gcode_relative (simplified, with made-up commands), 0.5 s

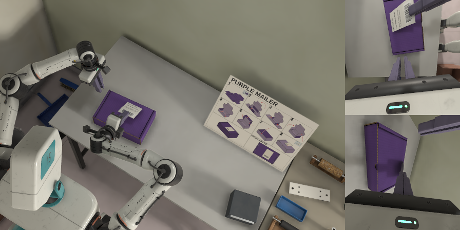R 524 -14 145, 81 6 -58, 57 5 82, 0. L 569 144 160, 1 -16 -99, -100 -8 0, 13. Base. Camera -60 -405 1686, 40 13 -91, 49 -87 9

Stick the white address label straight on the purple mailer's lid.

T1 G91 G1 X-13.9 Y-0.9 Z-29.3 A0.0 B0.0 C0.0 S0.0
T2 G91 G1 X3.8 Y-89.3 Z-7.5 A5.3 B0.3 C0.0 S12.6
